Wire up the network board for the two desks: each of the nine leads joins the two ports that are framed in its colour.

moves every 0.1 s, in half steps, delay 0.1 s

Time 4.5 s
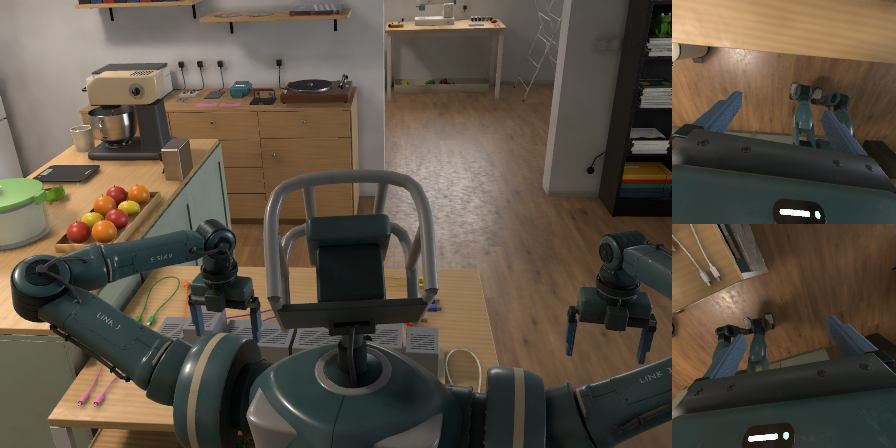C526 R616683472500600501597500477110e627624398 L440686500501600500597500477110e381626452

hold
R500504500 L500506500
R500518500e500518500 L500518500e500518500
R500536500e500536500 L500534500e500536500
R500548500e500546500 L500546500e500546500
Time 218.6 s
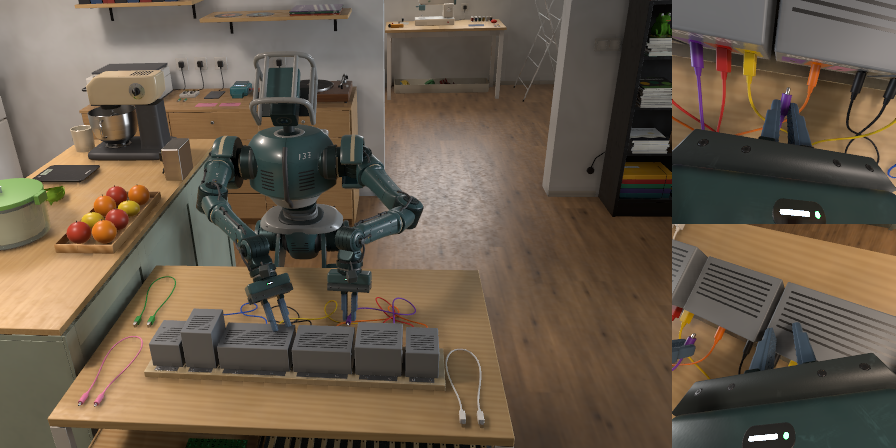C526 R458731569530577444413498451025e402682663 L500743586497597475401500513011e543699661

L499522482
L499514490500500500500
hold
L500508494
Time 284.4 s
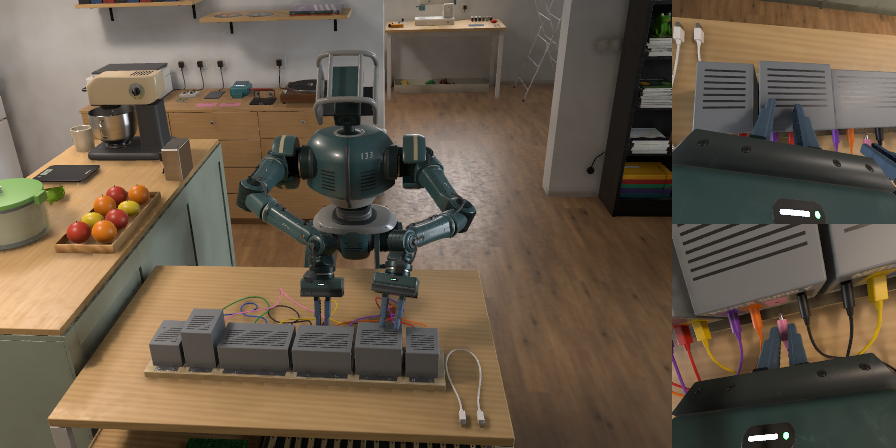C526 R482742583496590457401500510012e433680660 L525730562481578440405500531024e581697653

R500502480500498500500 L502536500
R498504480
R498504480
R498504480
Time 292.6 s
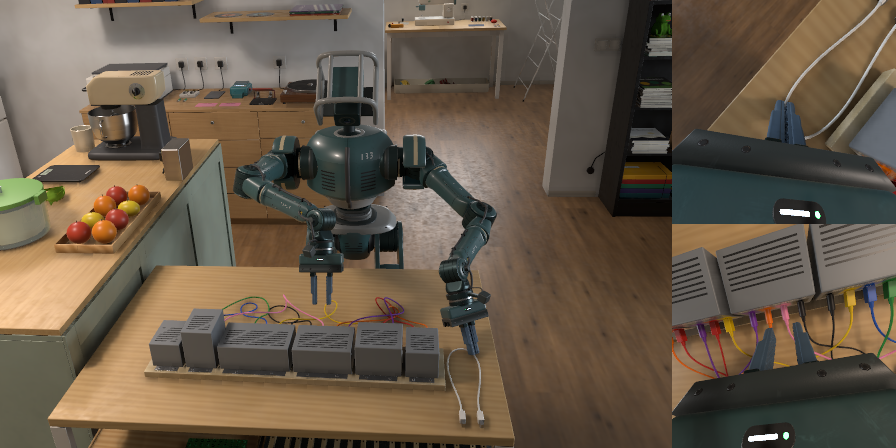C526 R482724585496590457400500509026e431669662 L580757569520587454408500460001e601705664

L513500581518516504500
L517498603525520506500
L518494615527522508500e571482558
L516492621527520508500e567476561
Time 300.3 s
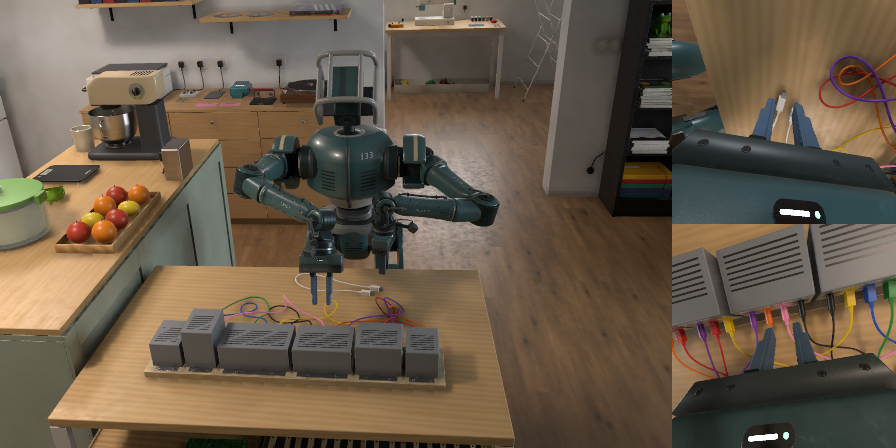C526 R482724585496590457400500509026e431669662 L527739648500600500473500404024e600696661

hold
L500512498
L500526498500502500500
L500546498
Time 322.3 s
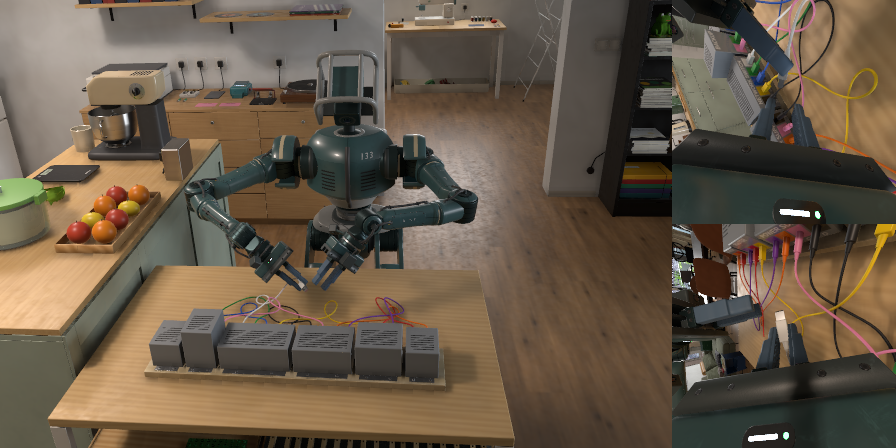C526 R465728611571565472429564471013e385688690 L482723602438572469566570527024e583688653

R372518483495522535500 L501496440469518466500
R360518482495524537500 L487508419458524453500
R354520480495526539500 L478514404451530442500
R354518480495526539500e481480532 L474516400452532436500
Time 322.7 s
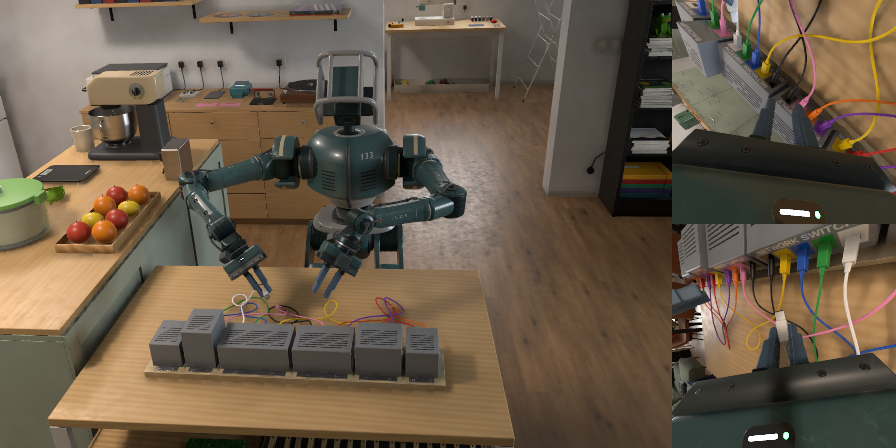C526 R436732607546579459411543483013e380684698 L480724586456579457588548497024e568682650

R356516480495526539500e486482527 L474518404456530435500
R356516482495526537500e490488521 L477522418465526445500
R356518482495526537500e491496517 L483530437474520458500
R368518481495522535500e497494508 L491534461484512475500
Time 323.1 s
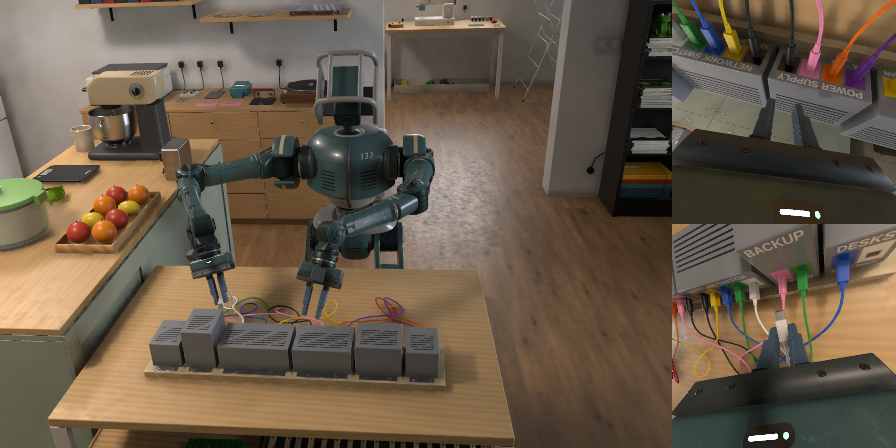C526 R405735603515585450401517500013e377681703 L476729569478580444596506471024e543681651

R388524477494518529500 L495538482491506489500
R414528475496514520500 L500536494
R444536475497508514500 L500526498
R470532476499504508500 L500520498
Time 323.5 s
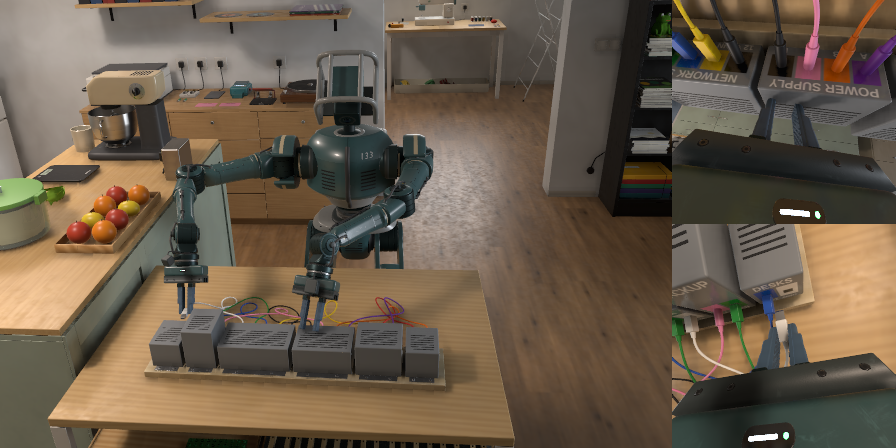C526 R386740598496584447400501510013e378682701 L475734567480578441595500468024e539684653

R485524483
R495514490
R498508494
R500504496
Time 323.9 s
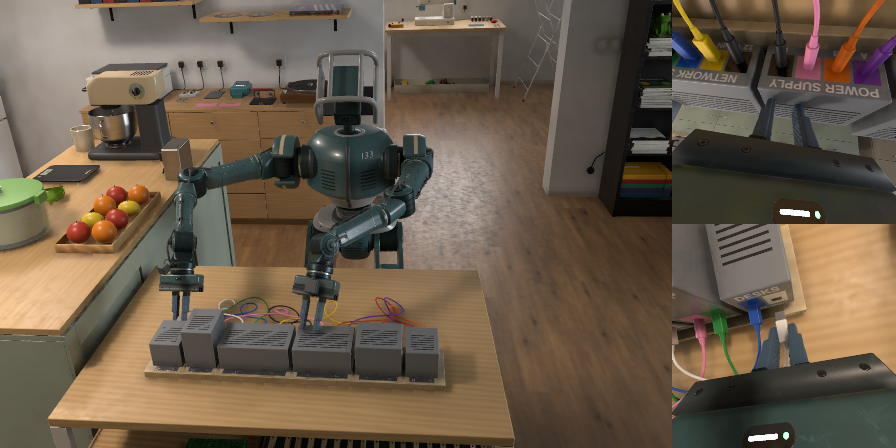C526 R384743596494584447401500511013e379684699 L475734567480578441595500469024e539684653

hold
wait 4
R498504496
hold
R500504496
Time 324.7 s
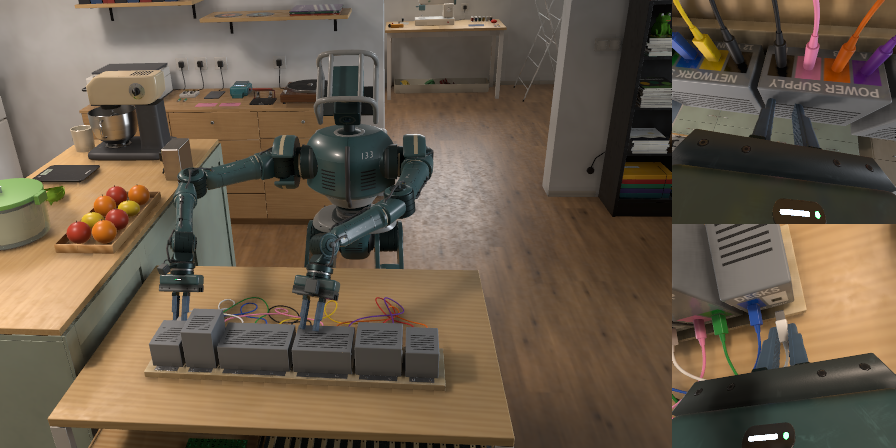C526 R384744596494584447401500511013e379684699 L475734567481578441595500469024e539684653

hold
hold
R499508488500498498500 L500530498
R500510480 L500540498
R500510478502498500500 L500550498
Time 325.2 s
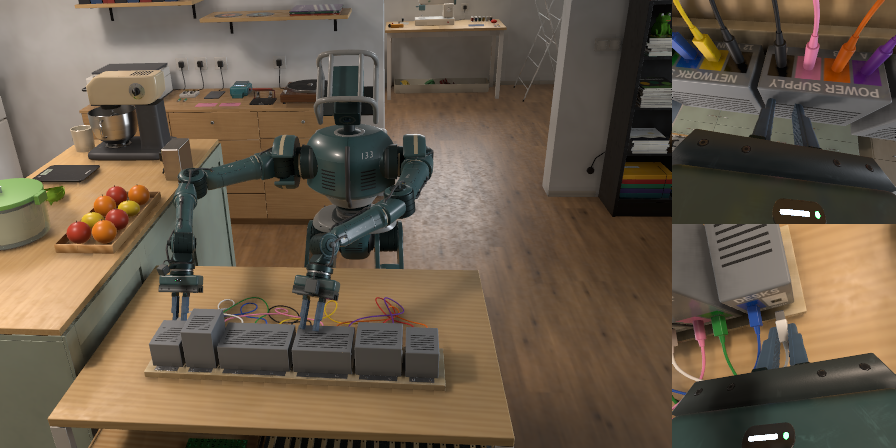C526 R384744594495584446400500510013e380684697 L475734567480578440595500469024e539685653

R498506478 L500560498
R496506478 L500562498
R496508478
R496510476
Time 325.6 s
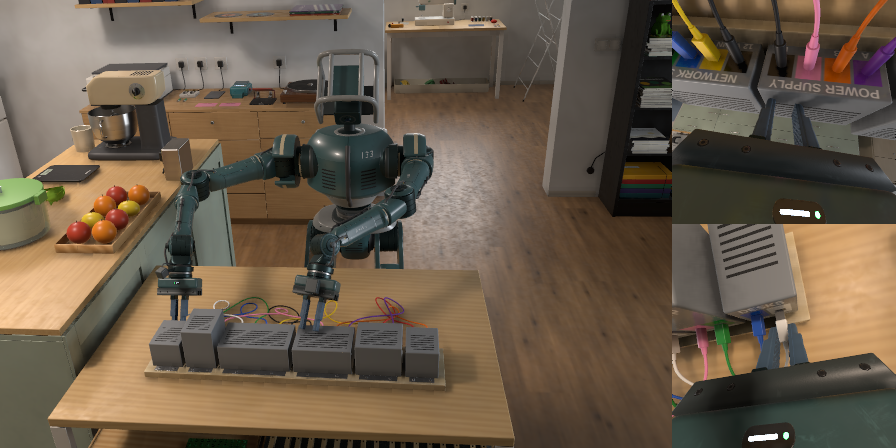C526 R384744591495584447400500509013e383685693 L475734567480576439595500469024e539685652

R498508474
R496508474
R496508472
hold
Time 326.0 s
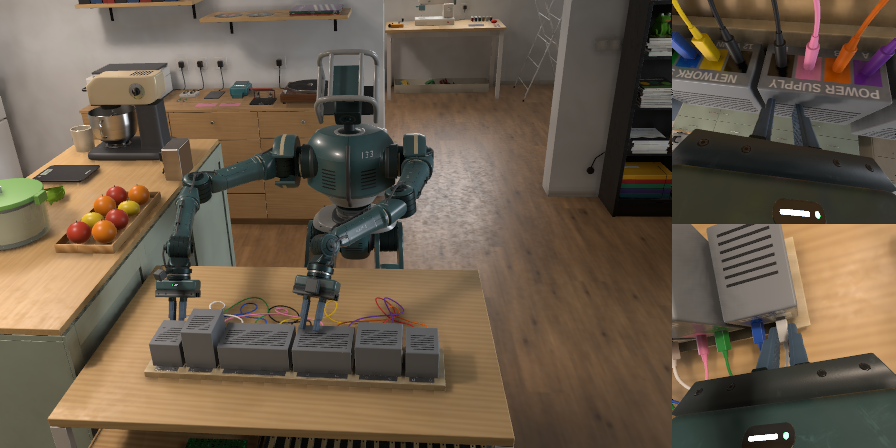C526 R384744589495585448400500509013e384686691 L475734567480576438595500469024e539685653

R496508476
hold
hold
R497506490
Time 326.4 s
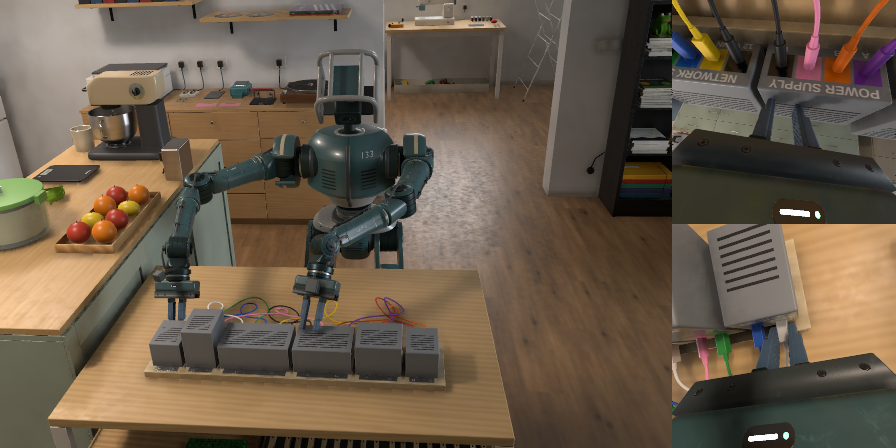C526 R384744589495585448400500509013e385686690 L475734567480576438595500469024e539685653

R500504498496498500510
R500504498498498500509
hold
hold
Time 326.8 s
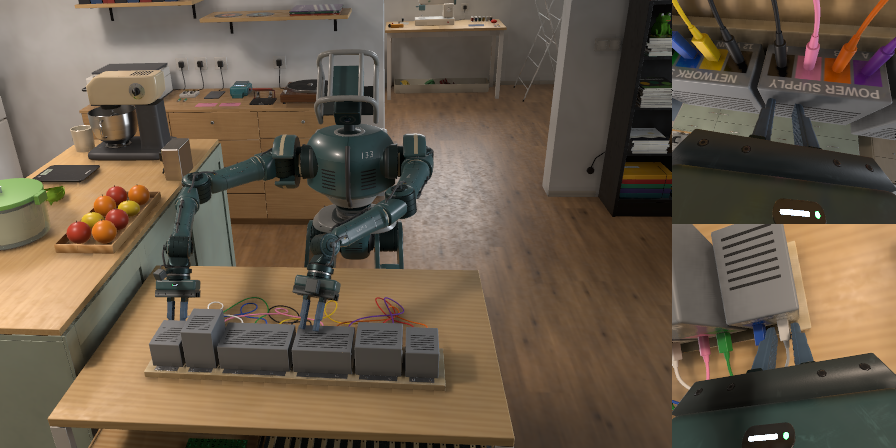C526 R384743589495584446400500508022e384685692 L475734567480576439595500469024e539685652

R498508494 L500560498
R498504498 L500554500
R500496502 L500544500
R503482512 L502522504
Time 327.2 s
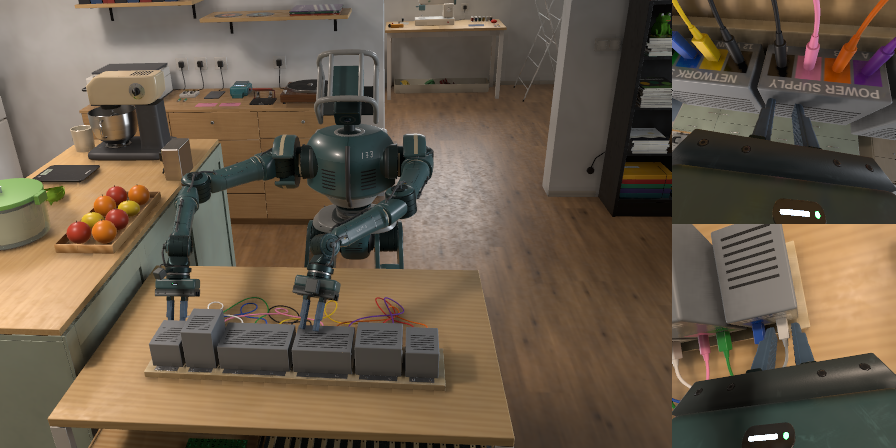C526 R384742590495584446400500508022e383685693 L475734567480577439595500469024e540685652

R506466524502500500503 L505498508
R514454545504500500500 L515472517506498498500
R528444566508500499500e474468552 L530450526506498499500e553456490
R541444585512500499500e473468558 L559450539506500499500
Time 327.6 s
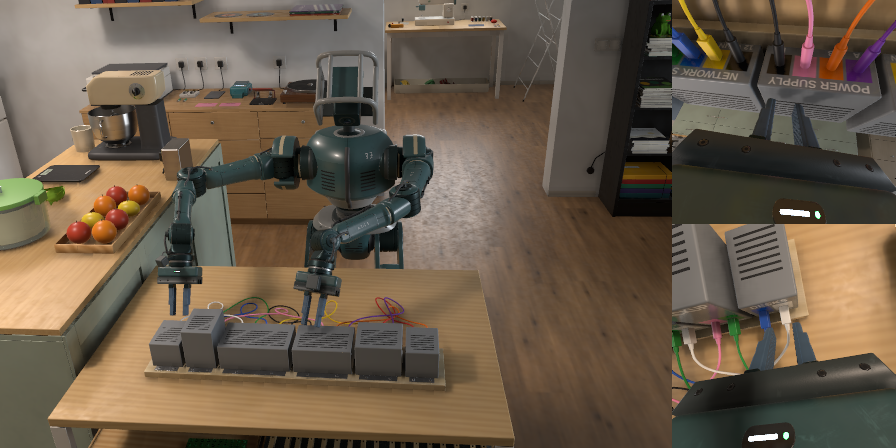C526 R387733599495586449400500508025e378680702 L478728570481579442595500469024e546680651

R552448596516500497500e475476560 L585466553508500497500
R557448606518500497500e479480558 L608476565510500497500
R559446609518500499500 L618480572512500497500
R561448611520498498500 L625484574514500495500
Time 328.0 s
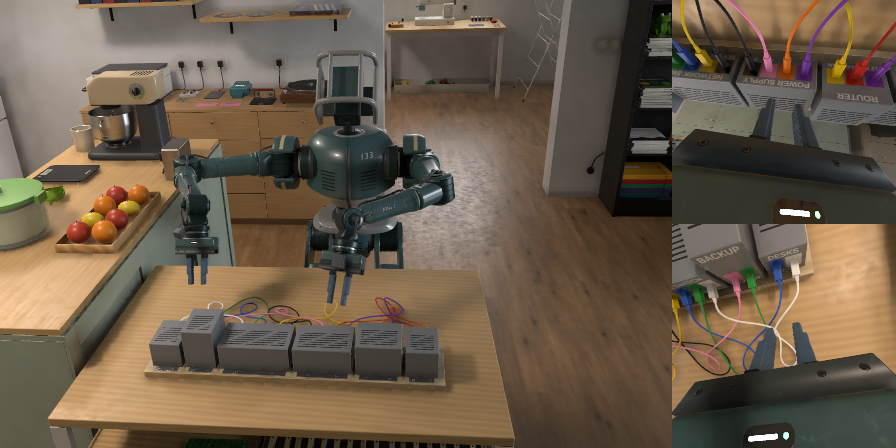C526 R398722621496591459400500509025e373676714 L499721583483583446595500469024e573672651

R559450609520498498500 L625484574514500495500
R552456598518500499500 L623484574512500497500
R545464583514500499500 L625484576512500497500e617486558
R533474557510500499500 L625484574512500497500
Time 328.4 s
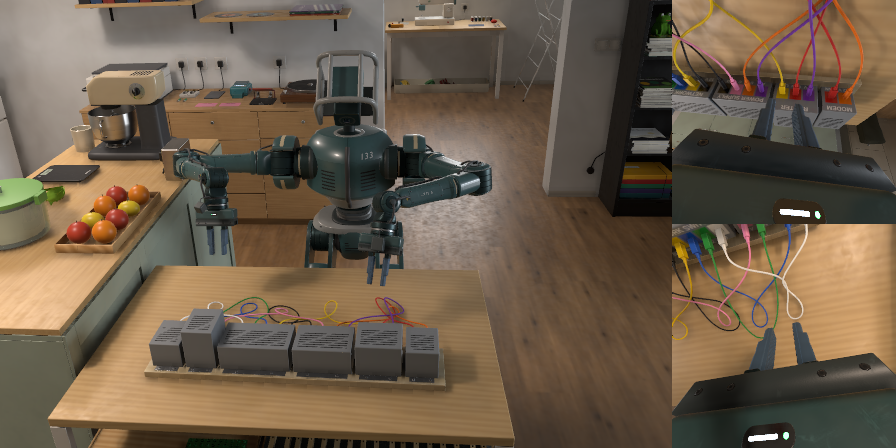C526 R409712641497595469400500509025e371675721 L525718598485587453595500469024e600669661

R519486537508500499500 L623484574512500495500
R509494517 L623484574512500495500
L623482574514500497500
L625484574514500497500
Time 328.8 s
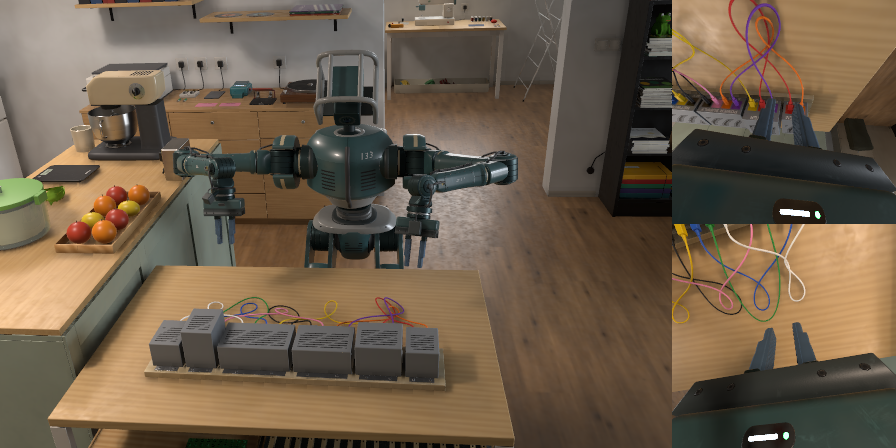C526 R412710646497596472400500509025e371674722 L551714614487591460595500469024e621670678

L622484572512500495500
L612484565510500495500
L595486556510500497500
L570490540
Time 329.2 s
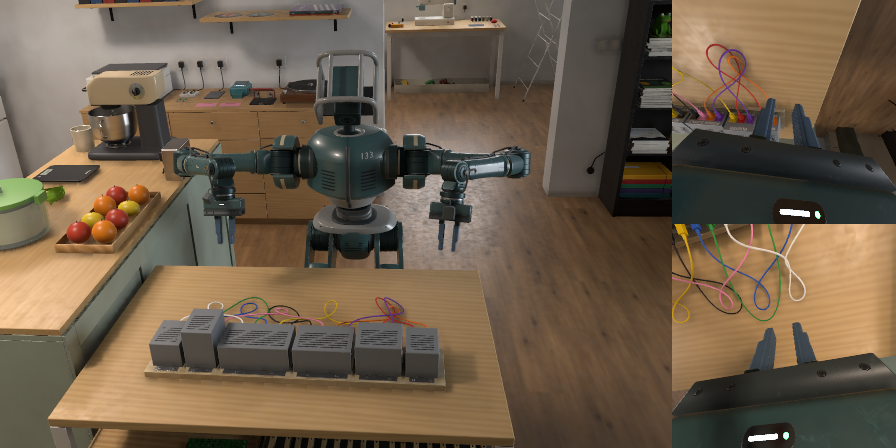C526 R412710646497596472400500509025e371674722 L575710628489594467595500469024e633675698

L544494524504500498500
L519498510
L506500503
L502500500502500500500
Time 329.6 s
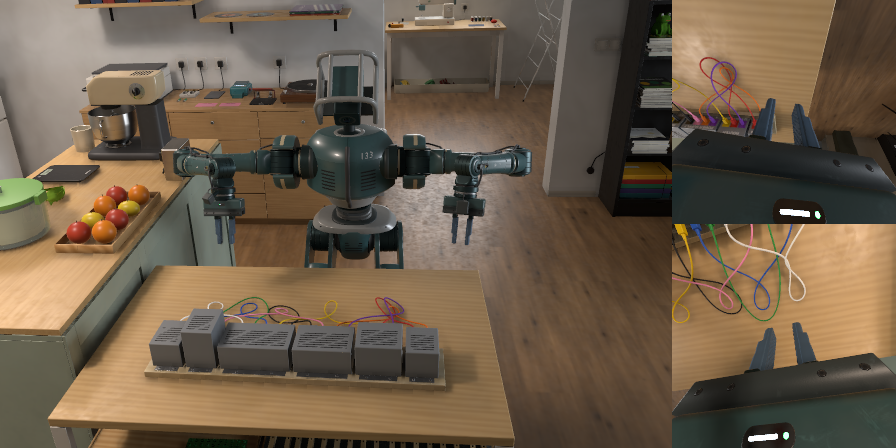C526 R412710646497596472400500509025e371674722 L581709632490594469595500469024e635676703

hold
hold
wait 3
R502498502
hold
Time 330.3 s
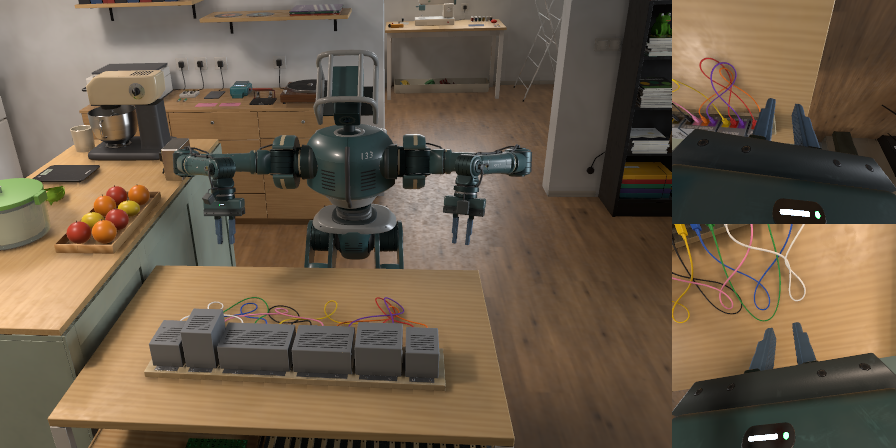C526 R412710646497596472400500509025e371674722 L581709631490595469595500469024e635676703

hold
hold
hold
hold
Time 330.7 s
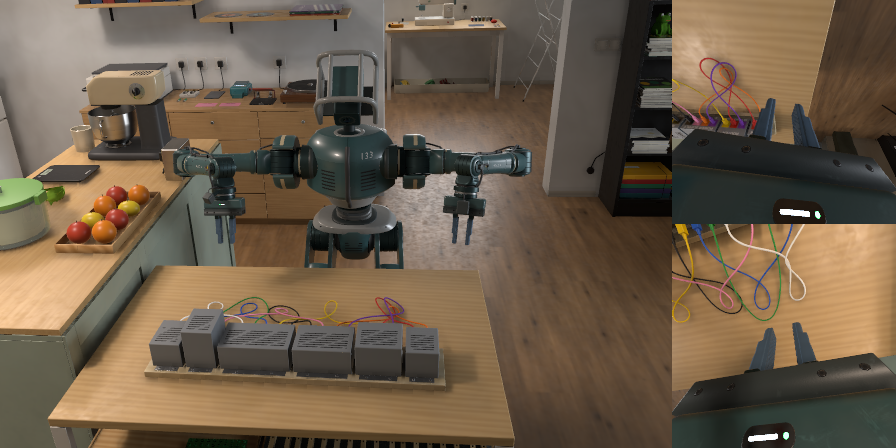C526 R412710646497596472400500509025e371674722 L581709631490595469595500469024e635676703

hold
hold
hold
hold
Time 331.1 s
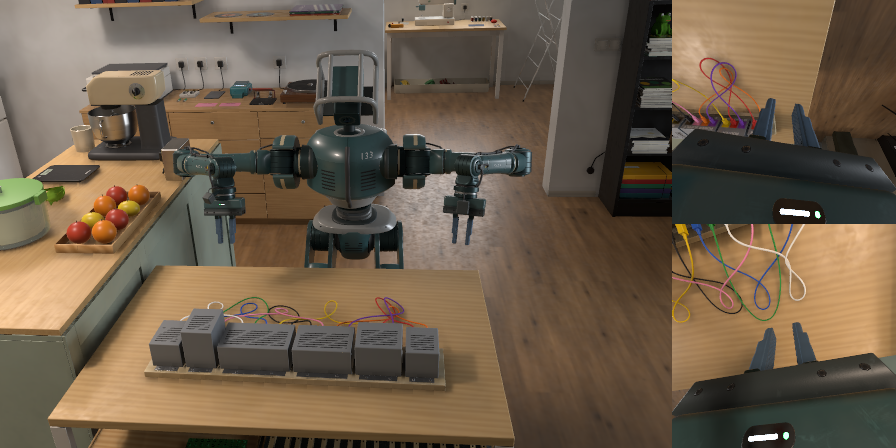C526 R412710646497596472400500509025e371674722 L581709631490595469595500469024e635676703

done
